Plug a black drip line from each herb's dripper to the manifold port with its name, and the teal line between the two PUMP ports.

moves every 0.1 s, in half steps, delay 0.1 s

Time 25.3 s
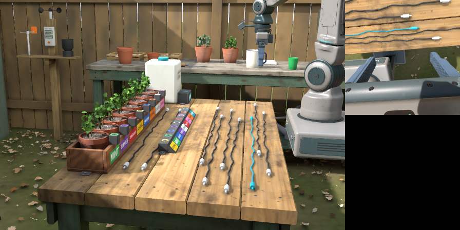C514 R591554682500600500518500598110e640460618

hold
R500494500
R500482500e500482500
R500464500e500464500
R500450500e500454500
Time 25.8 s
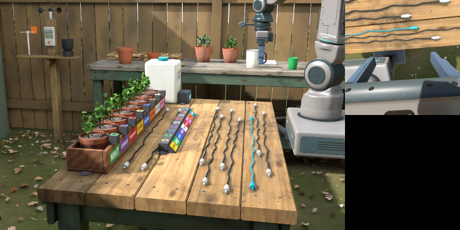C514 R591550682500600500518500598110e640456618

R500448500e502456499
R500450500e502456499
R500456500e500456500
R500460500e498456501
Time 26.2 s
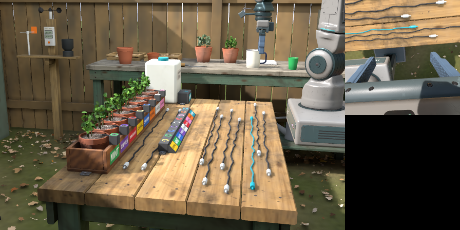C514 R591540682500600500518500598110e641447618

R500470500e496456505
Re496472505
hold
R500500500
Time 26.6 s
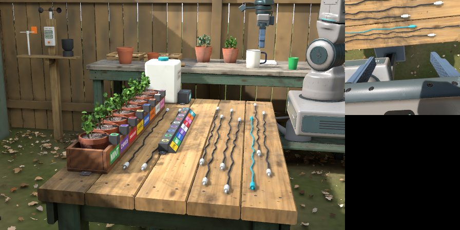C514 R591536682500600500518500598110e640441619

hold
hold
B499500499
B492500496
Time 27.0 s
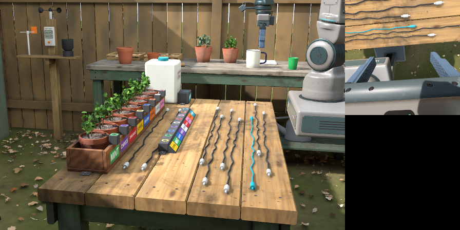C514 R591536682500600500518500598110e640442618

B481500490
B473500486
B478500488
hold
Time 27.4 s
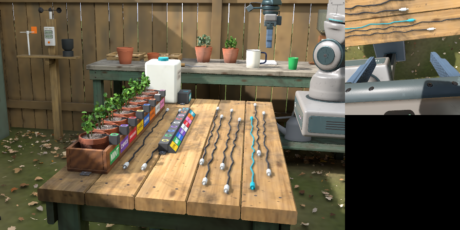C514 R602536682499600500521500598110e649442617

hold
hold
hold
hold
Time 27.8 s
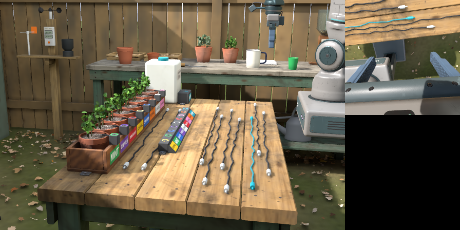C514 R602536682500600500521500598110e649442617

hold
hold
hold
R485508506
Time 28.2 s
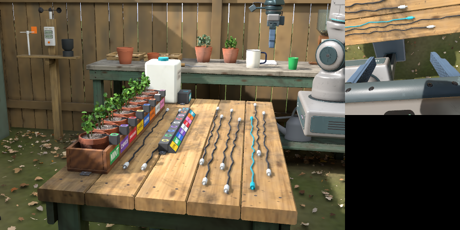C514 R601536682500600500521500598110e649442617

R464520515502500503500
R436534525503500510500
R419542532503500518500
R407548536505500524500
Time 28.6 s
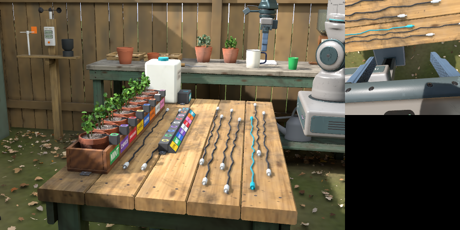C514 R590542686493600501521500598110e642442625

R401552538506500528500
R400552539507498530500
R398552541507498530492
R398552541507500527500
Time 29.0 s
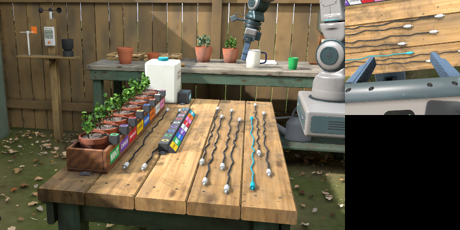C514 R572551693477597505520500598107e633443633

R400552539505500524479
R400552539504500522500
R401552541505498521475
R401552541505498521500
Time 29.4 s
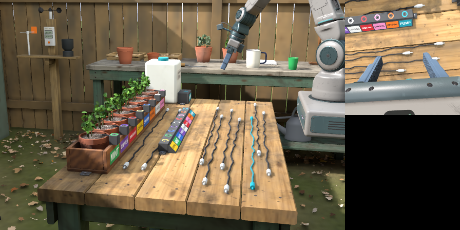C514 R552562701462592507520501598066e621449647

R403552540506498518482
R403552540504498515500
R401552538502498513496
R401550538502498513500
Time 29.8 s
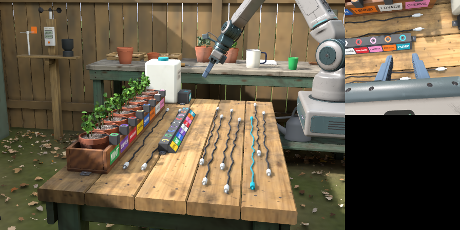C514 R532573709452587509518500598034e610459662

R404550539504498512500
R404552539503498510500
R403554537502498509500
R408562534
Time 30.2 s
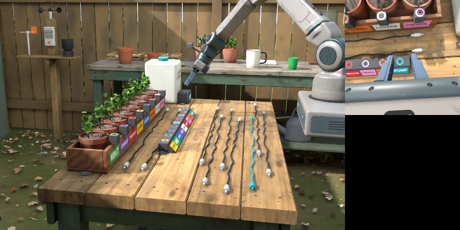C514 R512584717445583509517500599034e600474674

R415568530501498504500
R429576525
R444576519501498502500
R460562510
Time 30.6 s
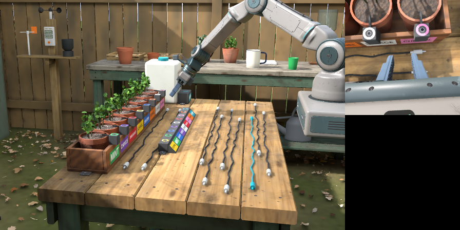C514 R494600723444582508516501599034e584496680

R471542504
R485520504
hold
hold
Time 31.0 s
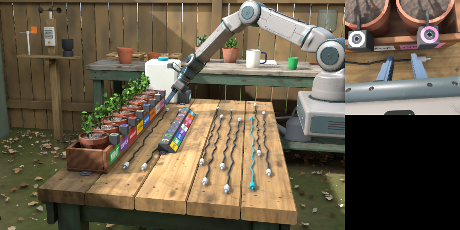C514 R490606723443582509515500599034e581503680

R502500499
R500502500
R493514500
R484528502500502500500
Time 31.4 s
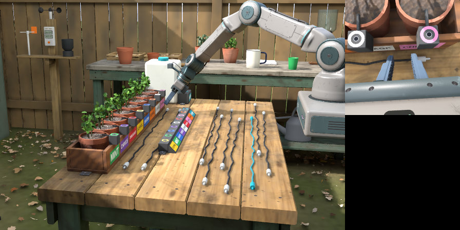C514 R490607723443582509516500599034e581504681

R481542502
R482544503500504500500
R490538500
R494528499
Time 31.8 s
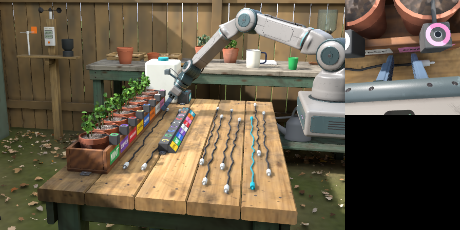C514 R487614724444582510517500598034e578510681

R500514500
R503506500
R512502499
R522502496
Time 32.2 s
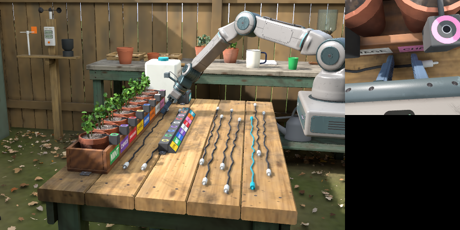C514 R487617723443582510518500598034e578513681

R529502496
R530502497500500500500
R529502496
R526500495
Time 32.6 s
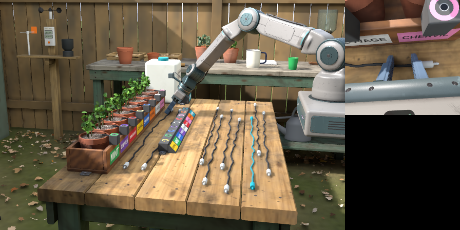C514 R492617723443582510518500598034e581510684

R516498495
R504496499
R497486500
R496474501
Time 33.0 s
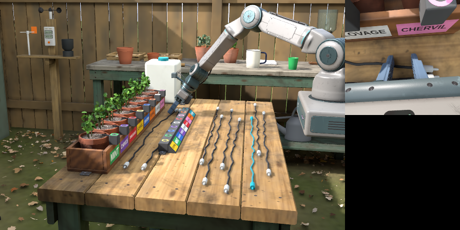C514 R495616722443582510517500598034e584507685

R498464501
R502462499
R503474498
hold
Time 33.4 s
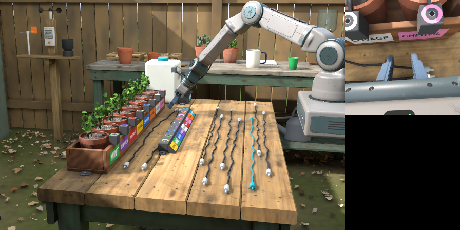C514 R495609722443582510517500598034e584503684

R501500502
hold
hold
hold
R500496500500492497500
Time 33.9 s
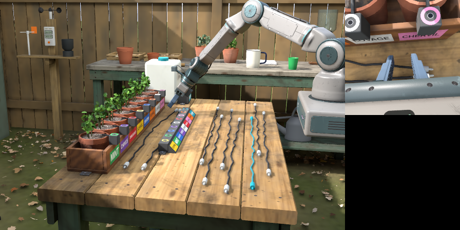C514 R495609722443582510517500598034e585502683

R502494499499484496500
R502492499500476493500e495504496
R504494499500470493500e492510499
R500492497500464490500
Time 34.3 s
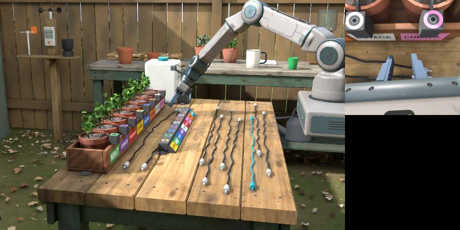C514 R495608722446584503505499600034e584503683

R502494499500462490500
R502496499500462487500
R504496499502462486500
R503494498503462488500
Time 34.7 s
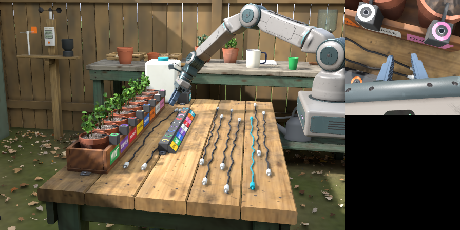C514 R496607722453588490478500598034e581508683

R503494498505462486500
R506494498505462486500
R502494496508462487500
R505494496508464487500
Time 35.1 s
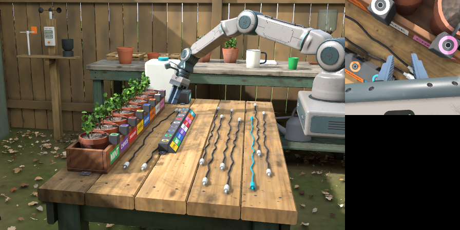C514 R497605722466592482452500588034e578514682

R505494496509464486500
R508496497511464484500
R505496496512464486500
R506496495513464488500
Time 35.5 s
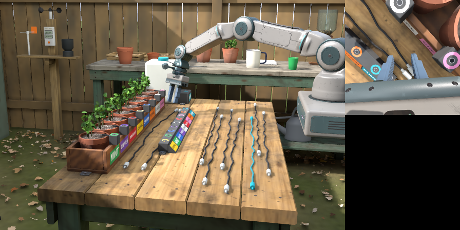C514 R498604721480596482431500572034e574520680

R506496495515464486500
R508498497518466487500
R505498496519466488500
R506498498519466488500
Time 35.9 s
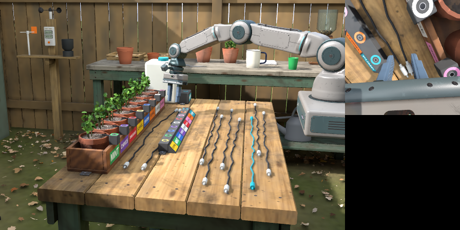C514 R499604720493599489415500553034e571520676

R506498498522468489500
R506500498523468491500
R505500496524468492500
R504502499526470491500
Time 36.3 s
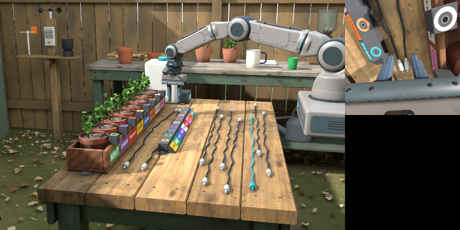C514 R500604720500600502406500534034e569516672

R503502500527472493500
R500502500528472494500
R501502502529472496500
R500504503530472497500
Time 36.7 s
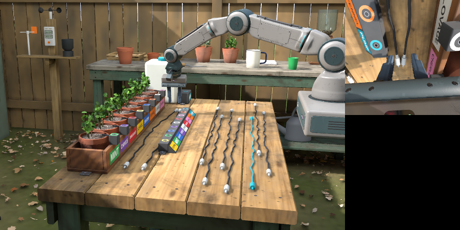C514 R501605720503598521401500513034e566510664

R498506501532474499500
R498504501533476501500
R498504501534476502500
R498504504535478504500
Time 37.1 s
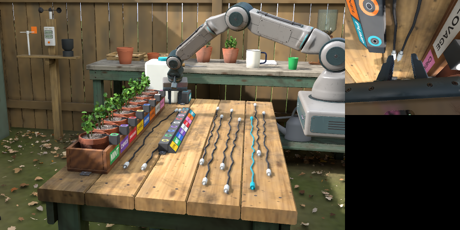C514 R501606720497589545400500492034e562504651

R498506504534480505500
R497506502532482506500
R497506502529484506500
R498512504521488505500
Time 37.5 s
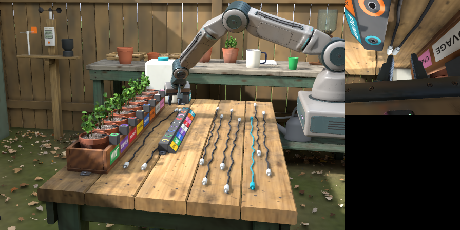C514 R501607721487578562402500480034e558506639

R497518510511494502500
R499516508506498501500
hold
hold
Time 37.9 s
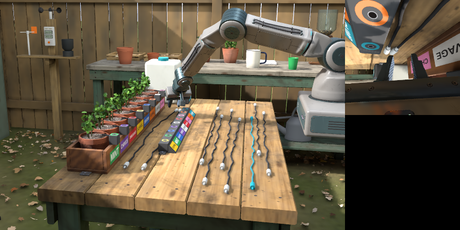C514 R500610722482571568403500474034e554513630

hold
R501500502
hold
hold
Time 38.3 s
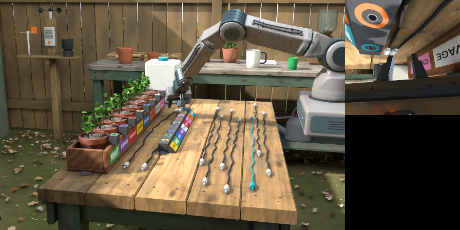C514 R500610722482571569403500474034e554513630

R501500502
hold
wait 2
R503502510500506500497
R505506521500512500500
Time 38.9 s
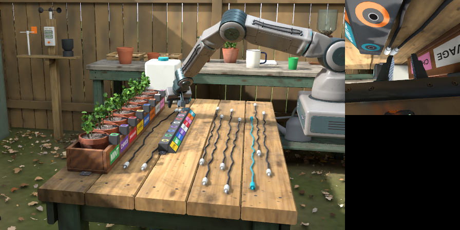C514 R500610722482571569403500475034e554513631

R507512532500520500500
R507518537500526500500
R505522534500528500500
R506526528500522500500
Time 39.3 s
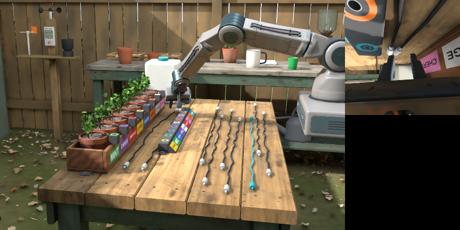C514 R502613729493571570401500490031e554520638

R503526518500514500500
R503526510
R503528508
R503528508497500500469
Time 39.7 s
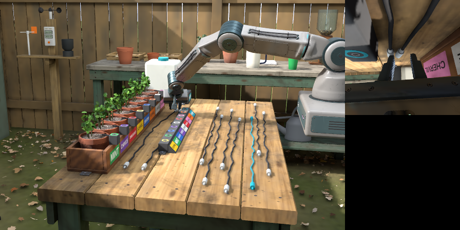C514 R502615732499570572400501498031e554524640

R503528508
hold
hold
hold
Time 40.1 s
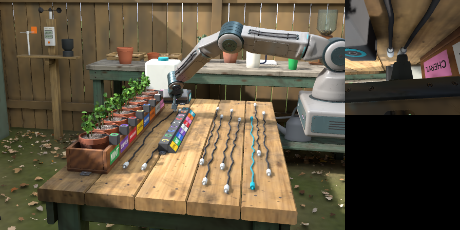C514 R502615733499569572400500498000e554524641

R503530500
hold
hold
hold
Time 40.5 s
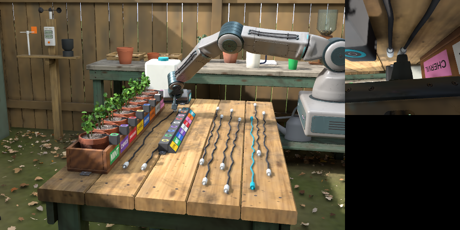C514 R502615733499569572400500498000e554524641

hold
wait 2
R504528499
R504518495
R502510493
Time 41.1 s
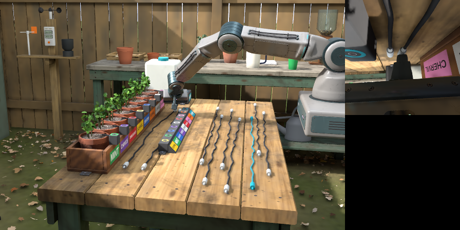C514 R502615733499569572400500498000e554524640

R500508493
hold
hold
hold
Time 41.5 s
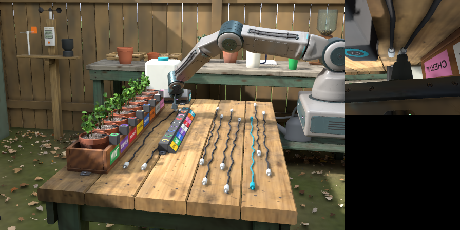C514 R502614732499570571400501499000e554523640

R497506500498492501500
R494506499498488501500
R492506499497484500500
R490506500497484500500
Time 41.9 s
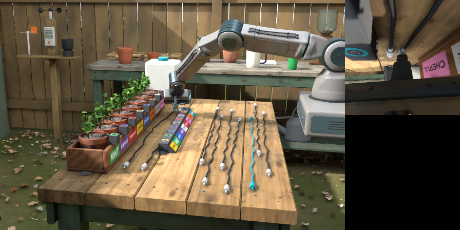C514 R501614732494570571400500492000e554522640

R490506500497486500500
R493504500500490500500
R494500499
R499492498
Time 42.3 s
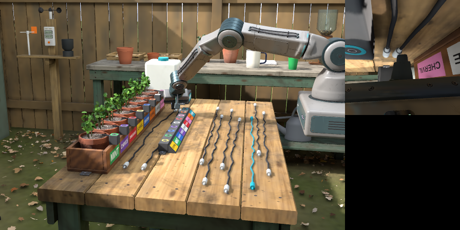C514 R499615732489570570401500485000e554521640

R501484494
R505480486499500498532
R508484474
R510488463500500500500
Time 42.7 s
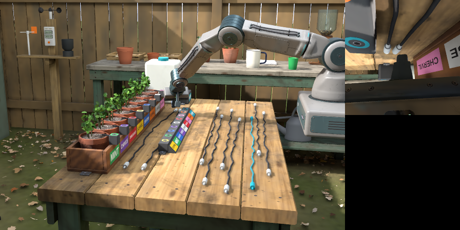C514 R500611730490571570401501485028e554517638

R510494460
R507498465
R501498482
hold
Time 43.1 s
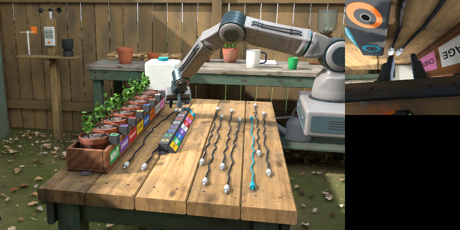C514 R502610723489571570401500485032e554514632

hold
hold
R499504508500500500485
R495508516
R494518522
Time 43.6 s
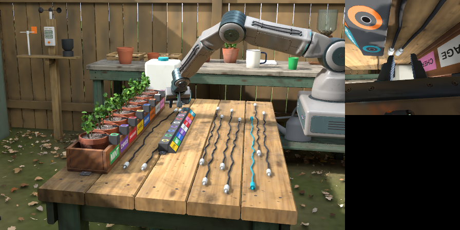C514 R501610723490571570401500485027e554514632

R493526520
R496528515
R498524507498498501500
R498520501
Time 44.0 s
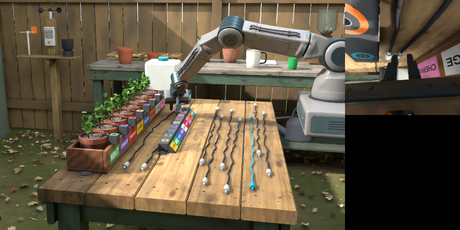C514 R500616728490571570401500485017e553520637

R500514500
R498508501
hold
hold
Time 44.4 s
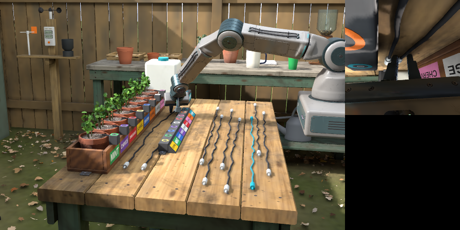C514 R500618728489571570401500484017e553521637

R501502502500500500489
hold
hold
hold
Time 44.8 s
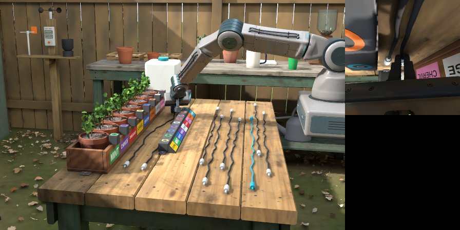C514 R500618728489571570401500484005e553522637

hold
hold
R501500512
R501498522500498500500
